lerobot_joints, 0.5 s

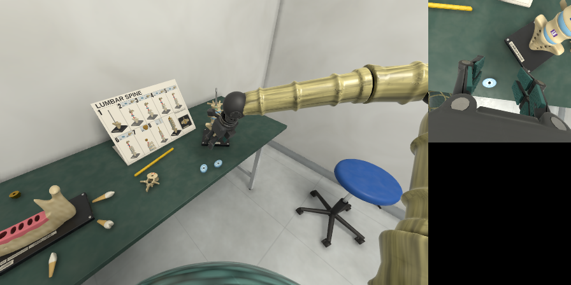R joints 121 44 63 124 -95 -56 51, 678 -73 125, 38 22 -90, 52 -86 1, 68. Torso joints 494. Base. Head -6 40. Camera 135 -9 572, 76 -8 -65, -10 -99 0
{"j1.pos": 121.1, "j2.pos": 43.8, "j3.pos": 62.7, "j4.pos": 124.2, "j5.pos": -94.9, "j6.pos": -56.1, "j7.pos": 50.5, "grip.pos": 61, "t1.pos": 494.1, "forward.pos": 0.0, "left.pos": 0.0, "turn_left.pos": 0.0, "pan.pos": -5.7, "tilt.pos": 40.2}

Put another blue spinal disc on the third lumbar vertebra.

{"j1.pos": 115.5, "j2.pos": 50.6, "j3.pos": 61.0, "j4.pos": 129.7, "j5.pos": -107.1, "j6.pos": -43.5, "j7.pos": 41.4, "grip.pos": 61, "t1.pos": 495.0, "forward.pos": 0.0, "left.pos": 0.0, "turn_left.pos": 0.0, "pan.pos": -5.7, "tilt.pos": 40.2}
